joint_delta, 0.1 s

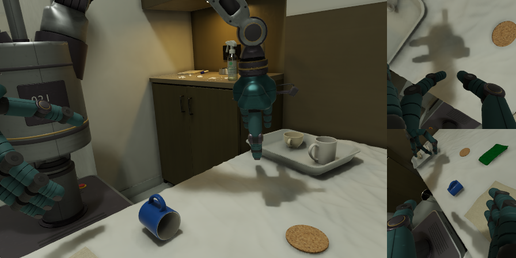R joints 22 50 0 116 66 32 -38, 603 -86 759, 18 73 -66, 72 -56 -42, 202, tips 0 -119 232, 37 116 235, 0 116 235, -37 116 235. L joints -6 72 -49 81 38 36 82, 725 454 639, 0 8 -100, 57 -82 -7, 30, tips 0 31 232, 37 -164 207, 0 -27 235, -37 -164 207. Torso joints 50. Camera 1203 -207 952, -73 62 -29, 66 75 -7

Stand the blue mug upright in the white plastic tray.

R500500500501500499500500t500500500i500500500m500500500r500500500 L478508510485472560496499t500500500i500500500m500500500r500500500
